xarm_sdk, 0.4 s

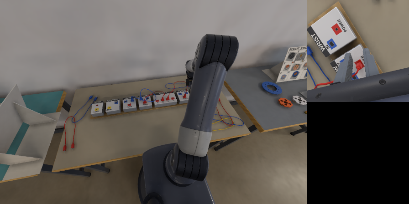R 503 -241 147, -8 -27 -96, -96 28 0, 23. Base. Head -10 54. Camera 13 140 770, 58 -10 -81, -18 -98 0
arm.set_servo_cartesian([503.4, -241.2, 146.7, 180.0, -16.3, -106.1])
arm.set_gripper_position(177)
base.move(0.0, 0.0, 0.0)
head.move(-10.1, 54.0)

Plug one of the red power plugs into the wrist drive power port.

arm.set_servo_cartesian([486.4, -288.2, 147.6, 179.8, -4.3, -118.6])
base.move(0.1, -0.2, 0.0)
head.move(-10.0, 54.1)
